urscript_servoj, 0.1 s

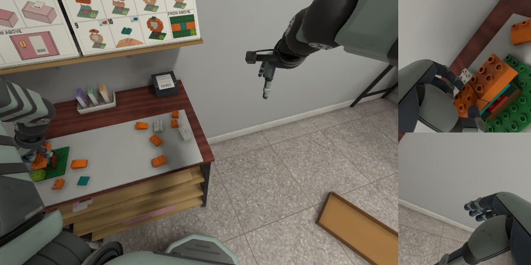R joints 154 14 41 96 46 -22 -11, 549 -117 1104, 0 0 -100, 100 0 0, 81, tips 13 -10 103, 18 89 104, 3 90 105, -11 90 102. L joints 138 31 -25 98 41 -16 58, 334 602 871, -1 0 -100, 43 -91 0, 16, tips 14 -19 91, 14 -58 92, 5 -38 52, -8 -36 47. Torso joints 673. Base. Camera 127 10 1399, 60 8 -79, 14 -99 0
servoj([2.6791, 0.2445, 0.7226, 1.6691, 0.8106, -0.3801, -0.1927]) # right
rq_move(0) # right
set_thumb([0.013, -0.010, 0.103]) # right
set_index([0.018, 0.089, 0.104]) # right
set_middle([0.003, 0.090, 0.105]) # right
set_ring([-0.011, 0.090, 0.102]) # right
servoj([2.4026, 0.5419, -0.4422, 1.7072, 0.7197, -0.2856, 1.0129]) # left
rq_move(203) # left
set_thumb([0.014, -0.019, 0.091]) # left
set_index([0.014, -0.058, 0.092]) # left
set_middle([0.005, -0.038, 0.052]) # left
set_ring([-0.008, -0.036, 0.047]) # left
set_torso([0.673])
set_base([0.000, 0.000, 0.0000])

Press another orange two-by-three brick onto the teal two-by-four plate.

servoj([2.6773, 0.2399, 0.7232, 1.6639, 0.8112, -0.3828, -0.1929]) # right
servoj([2.3781, 0.5535, -0.4338, 1.6961, 0.7122, -0.2785, 1.0173]) # left
rq_move(251) # left
set_thumb([0.015, -0.032, 0.086]) # left
set_index([0.016, -0.045, 0.086]) # left
set_base([0.000, 0.000, -0.0002])
